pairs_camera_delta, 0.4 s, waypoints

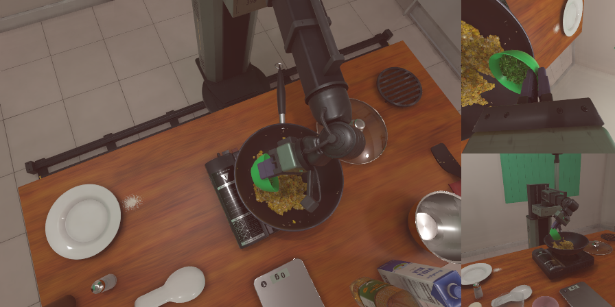R 83 40 577, -68 34 65, -70 -7 -71, 6. Camera 840, 4 -29 -96

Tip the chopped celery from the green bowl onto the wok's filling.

position x=+24 y=-15 z=-34 rotation rx=-3.1 ry=-14.2 rz=+4.5 grip=-6
